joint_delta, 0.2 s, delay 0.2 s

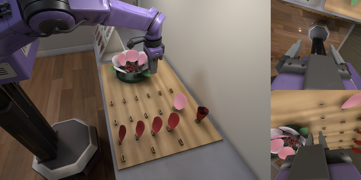R joints 121 21 37 72 -27 -76 51, 621 -213 139, 5 -2 -100, -3 -100 1, 21. L joints 160 40 58 139 -16 -84 99, 270 108 258, 0 0 -100, 0 -100 0, 94. Torso joints 762. Base. Camera 387 -716 557, 21 68 -71, 95 -30 -1

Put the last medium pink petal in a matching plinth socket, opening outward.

R443576475427478529371500 L500499500500500500500500 B500500500
